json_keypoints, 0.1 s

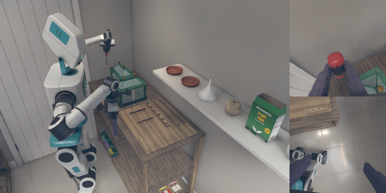R 320 -349 342, 0 0 -100, 0 -100 0, 128. L 287 697 350, -10 69 -72, 99 7 -7, 33. Base. Camera 340 -1297 1159, 12 82 -56, 99 -15 0
{"right": {"points": [320.2, -348.8, 462.0, 320.3, -274.9, 341.9, 320.3, -422.9, 342.1]}, "left": {"points": [299.0, 614.9, 436.6, 313.0, 699.2, 348.3, 260.7, 695.4, 352.0]}, "base": [0.0, 0.0, 0.000]}

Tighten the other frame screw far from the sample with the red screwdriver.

{"right": {"points": [320.4, -348.9, 462.0, 320.4, -275.0, 341.9, 320.4, -423.0, 342.0]}, "left": {"points": [311.0, 611.1, 434.3, 307.6, 695.6, 348.5, 287.7, 693.6, 349.6]}}
